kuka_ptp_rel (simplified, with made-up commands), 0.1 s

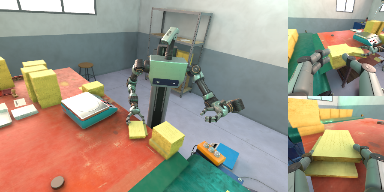R joints -39 14 134 11 -21 86, 431 -229 806, 94 16 -29, 19 -98 7, 101, tips 0 -61 146, 12 52 148, -12 64 146. L joints 36 30 90 97 -85 40, 600 197 1041, 30 -92 -25, -95 -31 0, 30, tips 0 24 146, 12 -23 147, -12 -23 147. Torso joints 592. Camera 1373 -211 1591, -87 2 -50, -2 100 9

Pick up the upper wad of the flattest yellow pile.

R: GRIP(100.7)
R: SET_thumb({thumb_x 0.0, thumb_y -7.4, thumb_z -1.0})
R: SET_middle({middle_x 0.0, middle_y 11.5, middle_z -1.9})
L: GRIP(30.4)
